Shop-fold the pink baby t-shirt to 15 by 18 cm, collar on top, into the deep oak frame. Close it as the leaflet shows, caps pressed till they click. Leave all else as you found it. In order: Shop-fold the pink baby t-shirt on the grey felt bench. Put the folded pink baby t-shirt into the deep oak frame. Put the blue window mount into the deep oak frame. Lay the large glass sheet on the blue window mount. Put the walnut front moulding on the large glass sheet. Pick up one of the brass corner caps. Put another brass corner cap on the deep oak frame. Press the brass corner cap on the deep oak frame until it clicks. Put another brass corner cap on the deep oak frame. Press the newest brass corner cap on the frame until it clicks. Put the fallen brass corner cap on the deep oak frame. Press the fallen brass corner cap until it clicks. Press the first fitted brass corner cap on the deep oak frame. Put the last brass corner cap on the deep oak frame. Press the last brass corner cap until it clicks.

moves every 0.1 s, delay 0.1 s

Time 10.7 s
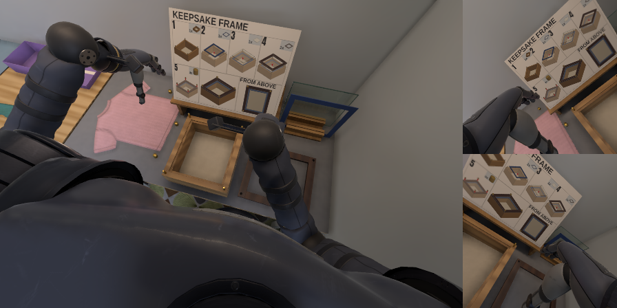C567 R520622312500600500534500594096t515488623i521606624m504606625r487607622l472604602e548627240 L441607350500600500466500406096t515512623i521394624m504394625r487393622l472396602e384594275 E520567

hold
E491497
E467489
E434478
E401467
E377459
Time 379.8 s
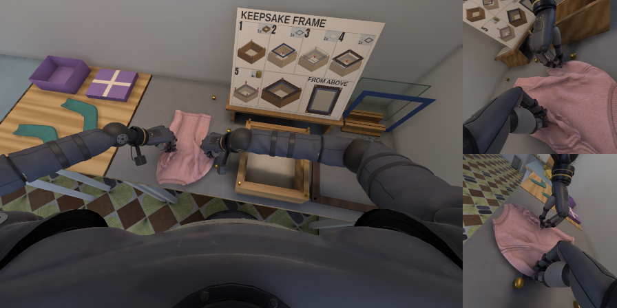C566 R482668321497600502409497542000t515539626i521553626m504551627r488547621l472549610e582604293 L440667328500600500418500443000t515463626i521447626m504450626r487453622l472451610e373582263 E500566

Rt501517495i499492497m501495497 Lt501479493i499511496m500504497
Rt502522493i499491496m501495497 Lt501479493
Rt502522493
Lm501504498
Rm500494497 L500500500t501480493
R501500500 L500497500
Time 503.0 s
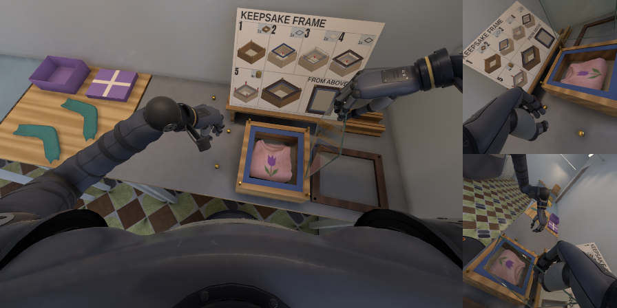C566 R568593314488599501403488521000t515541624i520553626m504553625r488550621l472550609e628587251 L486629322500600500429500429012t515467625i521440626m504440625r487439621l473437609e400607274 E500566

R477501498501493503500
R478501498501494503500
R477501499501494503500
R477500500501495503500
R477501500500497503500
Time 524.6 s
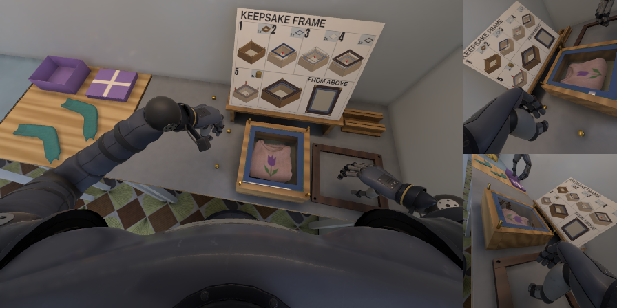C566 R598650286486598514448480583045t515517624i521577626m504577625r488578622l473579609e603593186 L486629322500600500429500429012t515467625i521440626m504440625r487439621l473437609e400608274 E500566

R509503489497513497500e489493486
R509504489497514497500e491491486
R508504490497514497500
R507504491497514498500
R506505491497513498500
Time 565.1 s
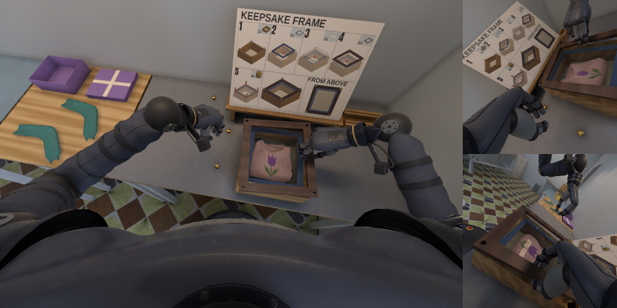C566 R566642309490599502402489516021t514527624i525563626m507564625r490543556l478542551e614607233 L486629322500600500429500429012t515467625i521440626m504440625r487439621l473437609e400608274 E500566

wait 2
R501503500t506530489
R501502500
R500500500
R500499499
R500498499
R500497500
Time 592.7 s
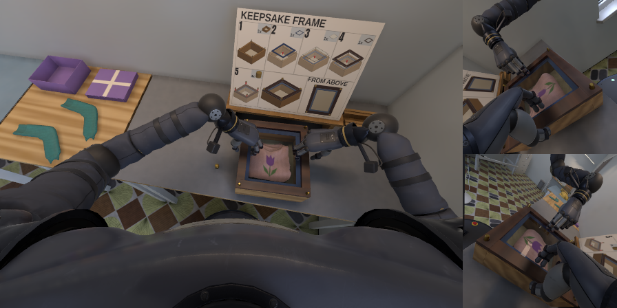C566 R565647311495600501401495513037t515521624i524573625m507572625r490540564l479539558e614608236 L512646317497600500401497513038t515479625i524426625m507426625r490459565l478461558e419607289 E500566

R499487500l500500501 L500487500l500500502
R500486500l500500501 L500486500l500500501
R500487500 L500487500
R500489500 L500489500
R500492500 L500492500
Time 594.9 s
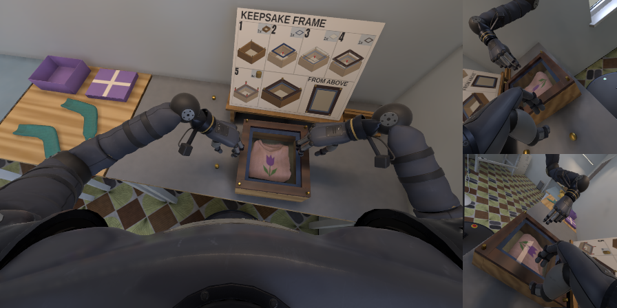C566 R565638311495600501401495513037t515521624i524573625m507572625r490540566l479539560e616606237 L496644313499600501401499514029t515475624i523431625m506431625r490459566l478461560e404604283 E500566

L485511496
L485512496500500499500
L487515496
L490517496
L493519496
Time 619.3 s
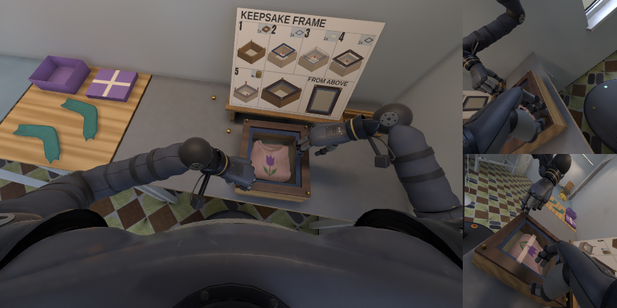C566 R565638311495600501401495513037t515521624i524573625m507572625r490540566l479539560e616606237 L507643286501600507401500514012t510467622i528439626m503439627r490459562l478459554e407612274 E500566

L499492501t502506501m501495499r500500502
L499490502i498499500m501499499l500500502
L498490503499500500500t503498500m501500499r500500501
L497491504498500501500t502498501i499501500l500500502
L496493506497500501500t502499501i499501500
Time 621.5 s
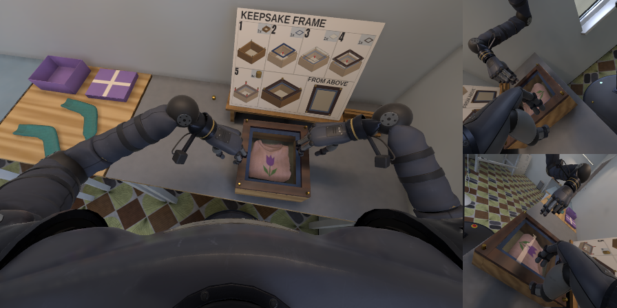C566 R565638311495600501401495513037t515521624i524573625m507572625r490540566l479539560e616606237 L498636306503600503403502524028t514475624i524432626m506432625r490460566l479461560e403603283 E500566

L494507529502506498500
L494506530503505499500
L493505530503505499500
L493506529502506498500
L494508529502506498500
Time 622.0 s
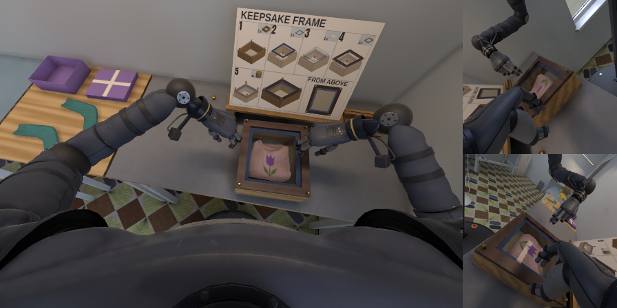C566 R565638311495600501401495513037t515521624i524573625m507572625r490540566l479539560e616606237 L495639323506600507406504534028t514475624i524432626m506432625r490460566l479461560e405601288 E500566

L497510529503506498500
L499512528503506499500
L501511524503505499500
L501509519502504499500
L500506513
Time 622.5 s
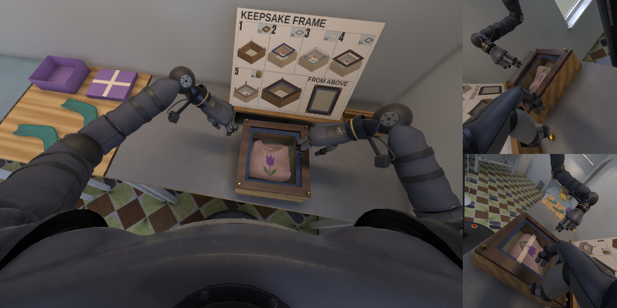C567 R565638311495600501401495513037t515521624i524573625m507572625r490540566l479539560e616606237 L494645338511599510410505544028t514475624i524432626m506432625r490460566l479461560e412600293 E500566

L500504508501501500500
L500502504501501500500
hold
hold
hold
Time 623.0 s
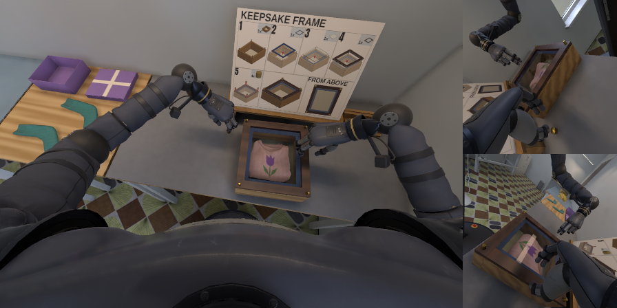C566 R565638311495600501401495513037t515521624i524573625m507572625r490540566l479539560e616606237 L494647342512599511412505547028t514475624i524432626m506432625r490460566l479461560e414599295 E500566

L500503502
L501507503
L503510505
L504513507
L504516508
L504517509
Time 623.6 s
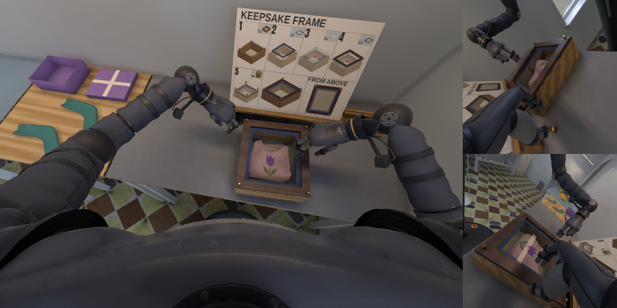C566 R565638311495600501401495513037t515521624i524573625m507572625r490540566l479539560e616606237 L495651344512599511412505547028t514475624i524432626m506432625r490460566l479461560e417600296 E500566

L504518508
L503518508
L502516506
L502512504
L501509503
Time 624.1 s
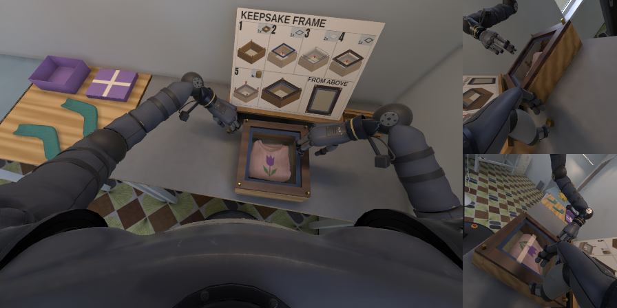C566 R565638311495600501401495513037t515521624i524573625m507572625r490540566l479539560e616606237 L497660348512599511412505547028t514475624i524432626m506432625r490460566l479461560e424602297 E500566

L501506502
hold
hold
hold
L499503500t501498500i500503499
L500506500t501493499i499505499m500503500r500500497l500500498
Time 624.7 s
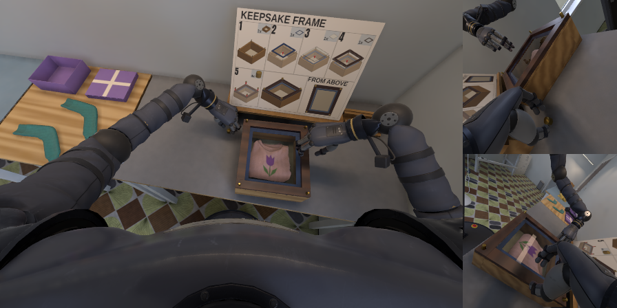C566 R565638311495600501401495513037t515521624i524573625m507572625r490540566l479539560e616606237 L497663349512599511412505547028t514475624i524432626m506432625r490460566l479461560e426602297 E500566

L501507501t501498500i500502500m500501500r500500499l500500499
L501506501t500501500i500499500r500500501l500500501
L500506501r500500502l500500501
L500506501i500498500
L501506501
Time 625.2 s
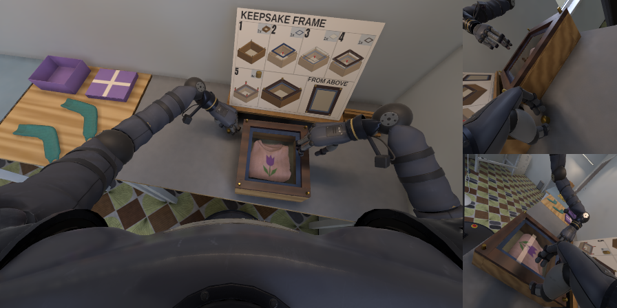C566 R565638311495600501401495513037t515521624i524573625m507572625r490540566l479539560e616606237 L497666350511599511412505547024t515473624i524434625m506433625r490460566l479461560e428603297 E500566

L501506501
L500504500
hold
hold
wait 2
Lt500496500i500505500m500504500
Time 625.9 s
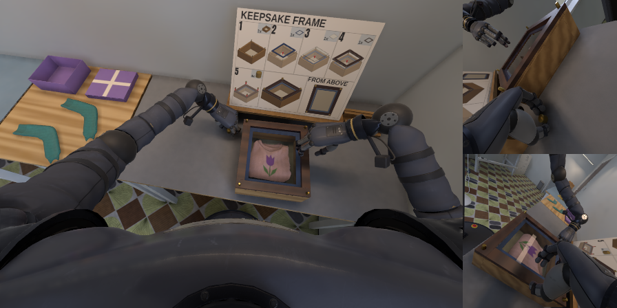C566 R565638311495600501401495513037t515521624i524573625m507572625r490540566l479539560e616606237 L498669350511599511412505547025t515473624i524433625m506433625r490460566l479461560e429604297 E500566

hold
Li500505500m500504500
Lt500496500i500505500m500504500
Li500505500m500504500
Lt500497500i500505500m500504500
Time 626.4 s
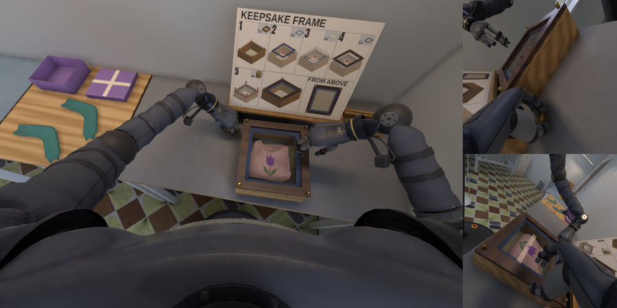C566 R565638311495600501401495513037t515521624i524573625m507572625r490540566l479539560e616606237 L498669350511599511412505547015t515469624i524439625m506439625r490460566l479461560e429604297 E500566

Lt500496500i500505500m500504500
Lt500501500i500506500m500502500
Li500506500m500499500
Lt501494499i499503499m500502499r500500499
Lt502487497i499503498m500505498r500500497l501499498
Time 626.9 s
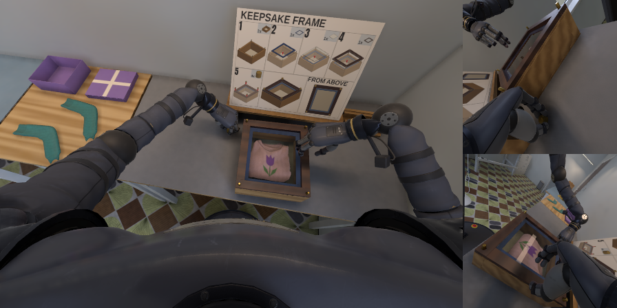C566 R565638311495600501401495513037t515521624i524573625m507572625r490540566l479539560e616606237 L498668350512599511412505547011t514469624i524445626m506441625r490460566l479461560e429604297 E500566

Lt502483495i498505497m500507497
Lt501490497i499504498m500504498r500500497l501500497
Lr500500497l500500498
Lm500505498l500500498
Lr500500497l500500498
hold
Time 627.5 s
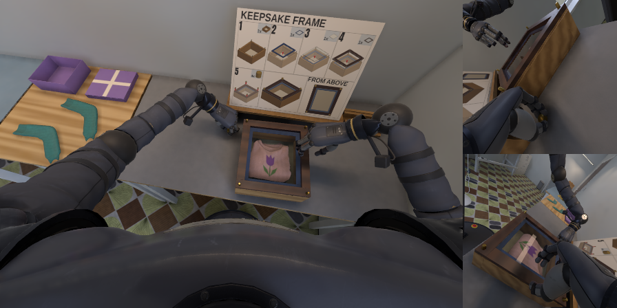C566 R565638311495600501401495513037t515521624i524573625m507572625r490540566l479539560e616606237 L498669350512599511412505547008t515466624i524444626m506441625r490460561l479460556e429604297 E500566

Lr500499497l501499498
hold
Lr500499497l500499498
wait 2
Lr500499499l500499499
L500501501
hold
Li499505498r499499499l500500499
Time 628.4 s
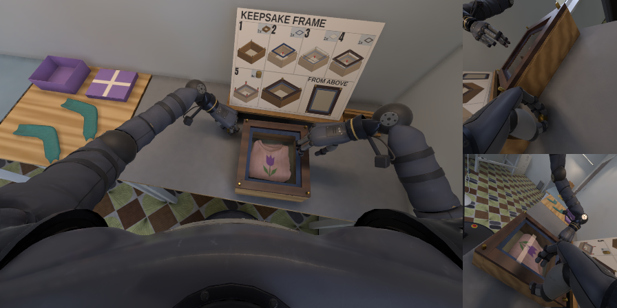C566 R565638311495600501401495513037t515521624i524573625m507572625r490540566l479539560e616606237 L498669350512599511412505547008t515466624i524444625m507441625r490458556l478458552e429604297 E500566

Lt501489497i499506498m499506498
Lt501488496m499506497
Lt501487496m499507497r500499500
L499498499t501486496i498507498
L499495498m500507497
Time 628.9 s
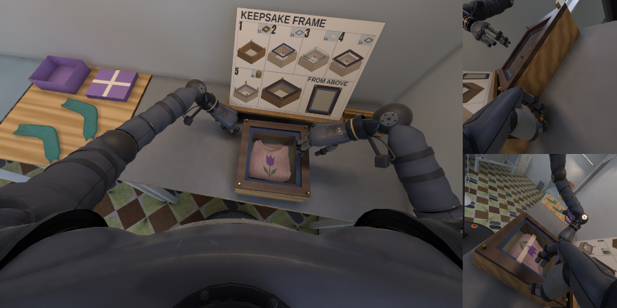C566 R565638311495600501401495513037t515521624i524573625m507572625r490540566l479539560e616606237 L498669350512599511412505547007t515466624i524444625m506442625r490457556l478458551e429603297 E500566

L499490497i498507497
L499486497
L499483496
L499482496
L499482496
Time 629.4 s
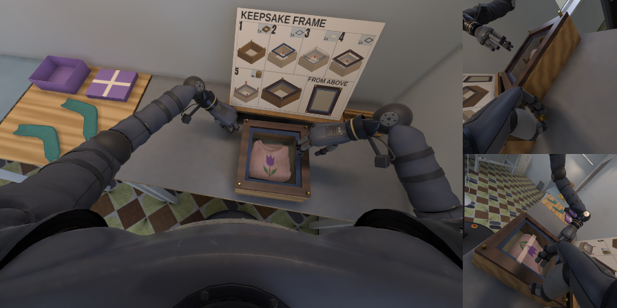C566 R565638311495600501401495513037t515521624i524573625m507572625r490540566l479539560e616606237 L497663349511599512412505547007t515466624i524445625m506442625r490457556l478458551e425603296 E500566

L501482496
L503483497
L505484498
L506485498e497494504
L506485498
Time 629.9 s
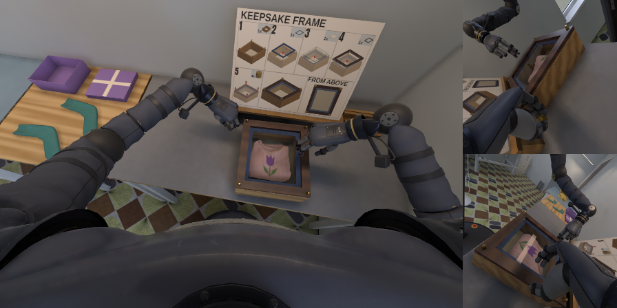C566 R565638311495600501401495513037t515521624i524573625m507572625r490540566l479539560e616606237 L498654347512599512412505547007t515466624i524445625m506442625r490457556l478458551e422601297 E500566

L505484498
L503484497
L503484497
L504484498
L506484498
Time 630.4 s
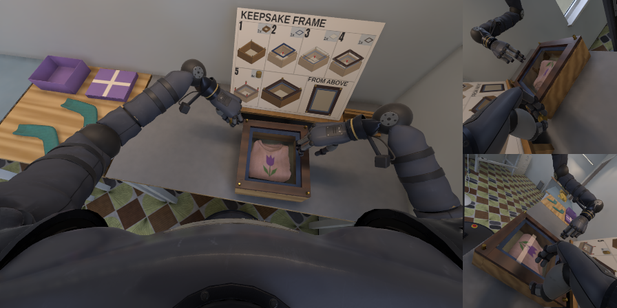C566 R565638311495600501401495513037t515521624i524573625m507572625r490540566l479539560e616606237 L501645346511599511412505547007t515466624i524445625m506442625r490457556l478458551e421599299 E500566

L509485499
L512488500
L514489501
L513491501
L510493501
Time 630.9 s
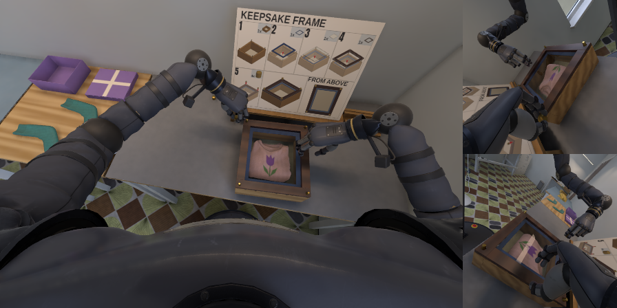C566 R565638311495600501401495513037t515521624i524573625m507572625r490540566l479539560e616606237 L506638345511599511412505547007t515466624i524445625m506442625r490457556l478458551e424597301 E500566

L507496501
L504497500
L502498500
hold
L500500500
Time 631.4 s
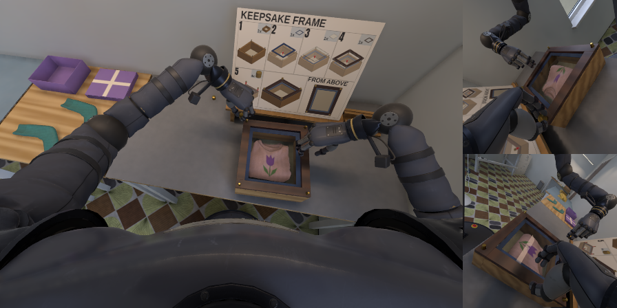C566 R565638311495600501401495513037t515521624i524573625m507572625r490540566l479539560e616606237 L509636346511599511412505547007t515466624i524445625m506442625r490457556l478458551e426596303 E500566

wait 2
L501501500t500486495
L503501501
L505502502
L506502502
L507503502
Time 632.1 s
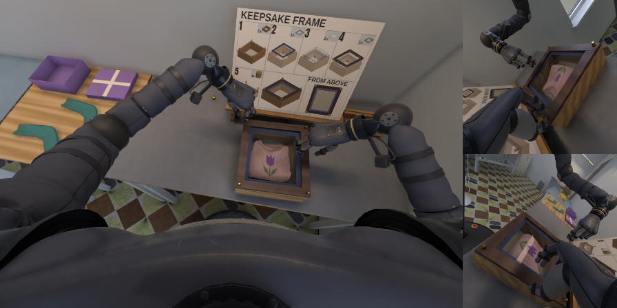C566 R565638311495600501401495513037t515521624i524573625m507572625r490540566l479539560e616606237 L510636346512599511412505547007t514465624i524445625m506442625r490457556l478458551e427596303 E500566

L508504502
L508505502
L507505502
L505504502
L502504502
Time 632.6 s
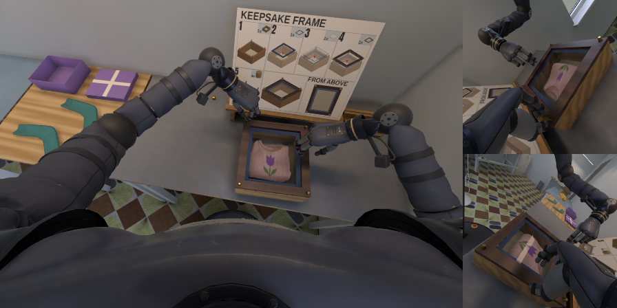C566 R565638311495600501401495513037t515521624i524573625m507572625r490540566l479539560e616606237 L515639347512599511412505547007t514465624i524445625m506442625r490457556l478458551e432596304 E500566

L501504501
L501503500
hold
hold
hold
L500500499
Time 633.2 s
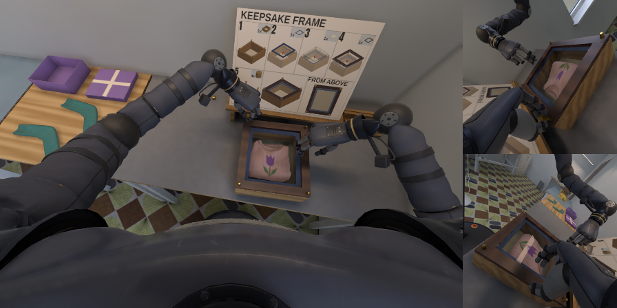C566 R565638311495600501401495513037t515521624i524573625m507572625r490540566l479539560e616606237 L515640348511599511412505547007t514465624i524445625m506442625r490457556l478458551e433596304 E500566

L500500499500500501500
L499500499
L500500499500500501500
L500501498499500502500
hold
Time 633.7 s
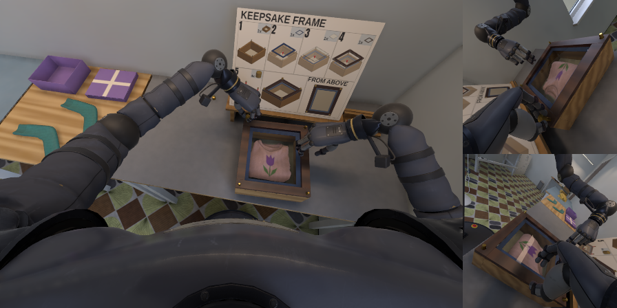C566 R565638311495600501401495513037t515521624i524573625m507572625r490540566l479539560e616606237 L515641347510599511412504547007t514465624i524445625m506442625r490457556l478458551e433596304 E500566

L500500499500500502500
L499501499
hold
hold
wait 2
L500501500
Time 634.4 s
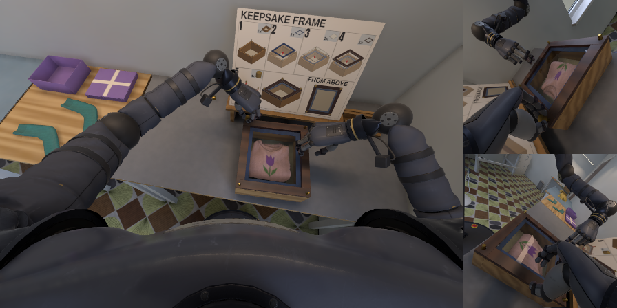C566 R565638311495600501401495513037t515521624i524573625m507572625r490540566l479539560e616606237 L515641347508599511412502547007t514465624i524445625m506442625r490457556l478458551e433596304 E500566

L500502500
hold
L500501499t502486495m500508497
L500502499
L500502500
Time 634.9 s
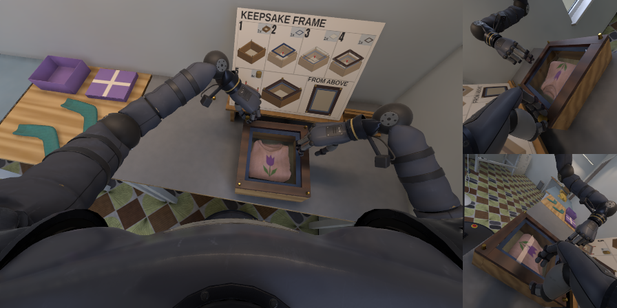C566 R565638311495600501401495513037t515521624i524573625m507572625r490540566l479539560e616606237 L515642347508599511412502547007t514465624i524445625m506442625r490457556l478458551e434596304 E500566

hold
L500500500
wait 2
L500501500
L500502500
L500503500
hold
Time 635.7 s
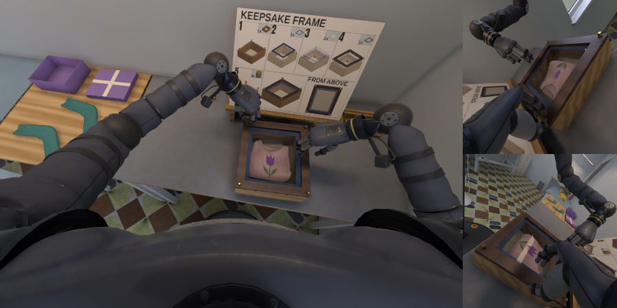C566 R565638311495600501401495513037t515521624i524573625m507572625r490540566l479539560e616606237 L515643347508599511412502547007t515465624i524445625m506442625r490457556l478458551e434596304 E500566

L500502500
L500502499
L500502499
L500502500
hold
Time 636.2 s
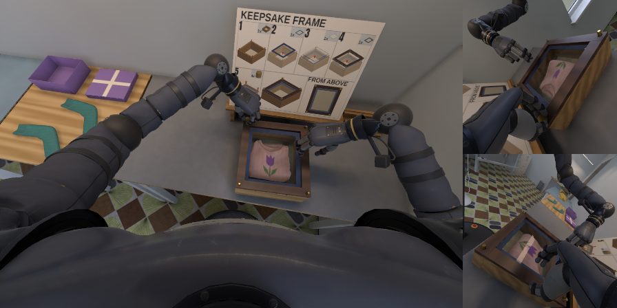C566 R565638311495600501401495513037t515521624i524573625m507572625r490540566l479539560e616606237 L515644347508599511412502547007t515466624i524445625m506442625r490457556l478458551e434597303 E500566

hold
Lt501489497i499504499m500506498
Lt500496499i500501499m500502499
Lt500501500i500499500m500499500
Lt500502500i500498500m500498500
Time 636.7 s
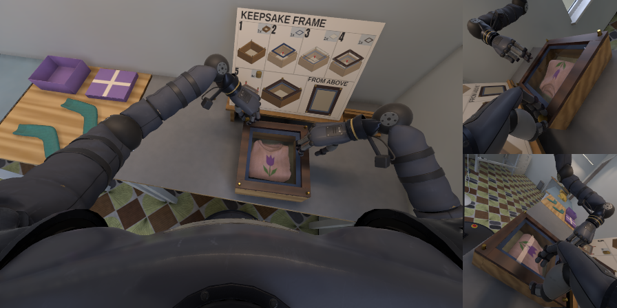C566 R565638311495600501401495513037t515521624i524573625m507572625r490540566l479539560e616606237 L515644347508599511412502547008t514466624i524445625m506442625r490457556l478458551e434597303 E500566

Lt500503500i500497500m500497500
Lt500504500i500496500m500496500
hold
Lt500501500i500495500m500497500r500501502l500501501
Lt501500500r500500504l501502506
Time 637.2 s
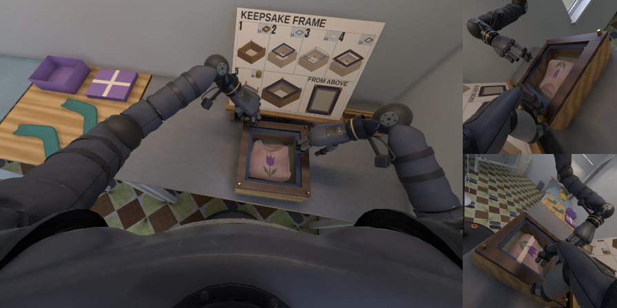C566 R565638311495600501401495513037t515521624i524573625m507572625r490540566l479539560e616606237 L515644347508599511412502547017t514471624i524440625m506437625r490457556l478458551e434597303 E500566

Li500497500r500501504l500501504
Lr500502506l500501503
L500499500r500501504l501502503
L500497500l501501503
L500492500r500500502
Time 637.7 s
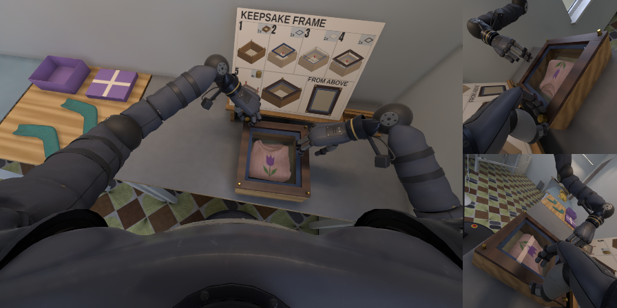C566 R565638311495600501401495513037t515521624i524573625m507572625r490540566l479539560e616606237 L515644347508599511412502547020t515471624i524436625m506435625r490459563l478461556e434597303 E500566

L499489500499500501500r500500502l500500502
L500491501497500501500
L501495501496500502500r500501501l500500501
L501498501495500502500r500501501
L501498502495500502500
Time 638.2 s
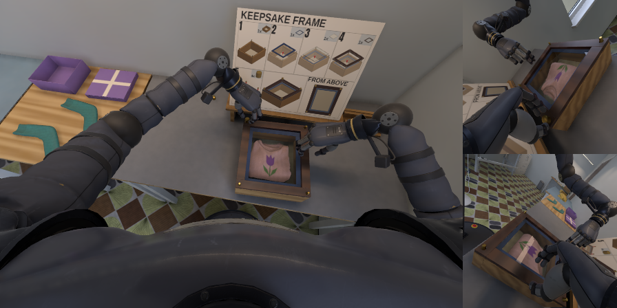C566 R565638311495600501401495513037t515521624i524573625m507572625r490540566l479539560e616606237 L515640347506600507412502547020t515471624i524436625m506435625r490459565l478462559e435595305 E500566

L501498502495500502500
L500498502495500502500
hold
hold
hold
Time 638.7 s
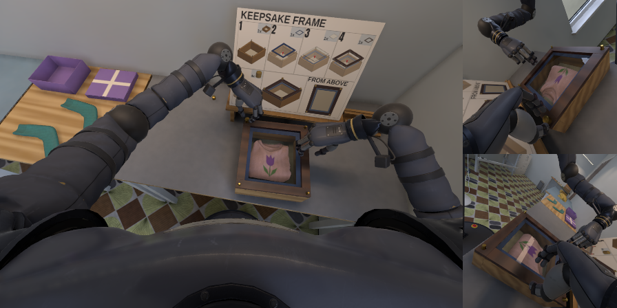C566 R565638311495600501401495513037t515521624i524573625m507572625r490540566l479539560e616606237 L515640348503600499412503547020t515471624i524436625m506435625r490460566l478461559e439593307 E500566

Lt500495500i500504500m500505500
hold
Li500505500m500505500
Lt500496500i500505500m500505500
Lt500496500
Lt500499500i499500500m500501500
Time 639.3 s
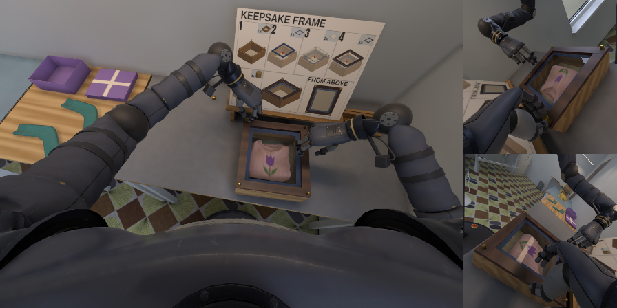C566 R565638311495600501401495513037t515521624i524573625m507572625r490540566l479539560e616606237 L515640348503600499412503546009t515466624i524442625m506441625r490460566l478461559e439593307 E500566

Lt500495498i499503499m500503498r500500499
Lt500499500i500501500m500501500r500500501
Lt500497499i500502499m500502499r500500499
Lt501494498i499503499m500503499r500500498l501499498
Lt501489496i499505498m499505497r500500497l501499497
Lt501492497m500504498r500500497
